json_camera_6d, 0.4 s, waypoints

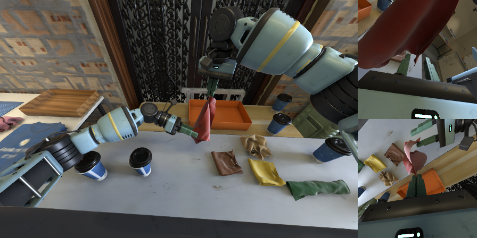R 122 -99 457, -1 71 70, -92 -28 28, 2. L 66 58 506, 92 40 1, -9 24 -97, 36. Base. Head 3 45. Camera 630, 0 -71 -71
{"right": {"position": [0.122, -0.099, 0.457], "rotation": [-0.399, 0.642, -0.655, -0.917, -0.284, 0.280], "gripper": 0.002}, "left": {"position": [0.066, 0.058, 0.506], "rotation": [0.387, -0.886, -0.255, -0.095, 0.237, -0.967], "gripper": 0.036}, "base": [0.000, 0.000, 0.000], "head": [0.054, 0.786]}

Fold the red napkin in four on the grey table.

{"right": {"position": [0.122, -0.099, 0.457], "rotation": [-0.398, 0.642, -0.655, -0.917, -0.284, 0.279], "gripper": 0.004}, "left": {"position": [0.067, 0.059, 0.507], "rotation": [0.387, -0.886, -0.256, -0.095, 0.238, -0.967], "gripper": 0.018}, "base": [0.000, 0.000, 0.000], "head": [0.054, 0.786]}
